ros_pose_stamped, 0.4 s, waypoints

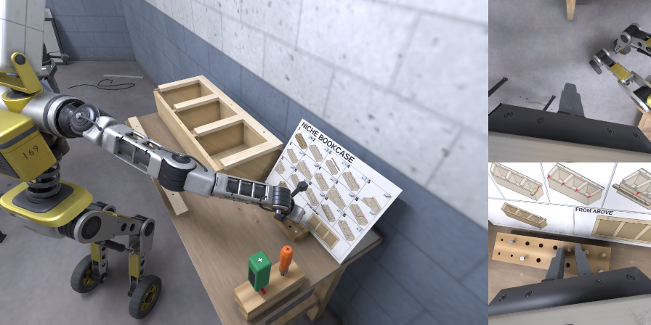R 190 -803 47, 47 -16 -87, -31 -95 0, 20. L 330 298 252, -1 0 -100, -82 -57 1, 0. Base. Camera -416 -848 810, 70 25 -66, 35 -94 1
right_pose: {position: {x: 0.1904, y: -0.8029, z: 0.0473}, orientation: {x: 0.954, y: -0.151, z: 0.254, w: 0.041}}
right_gripper: {position: 0.0203}
left_pose: {position: {x: 0.3300, y: 0.2982, z: 0.2520}, orientation: {x: 0.887, y: -0.461, z: -0.003, w: 0.002}}
left_gripper: {position: 0.0000}
base: {forward: 0.0000, left: 0.0000, turn_left: 0.000}

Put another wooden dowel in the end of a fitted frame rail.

right_pose: {position: {x: 0.1904, y: -0.8028, z: 0.0484}, orientation: {x: 0.954, y: -0.151, z: 0.254, w: 0.041}}
right_gripper: {position: 0.0003}
base: {forward: 0.0000, left: 0.0001, turn_left: 0.000}
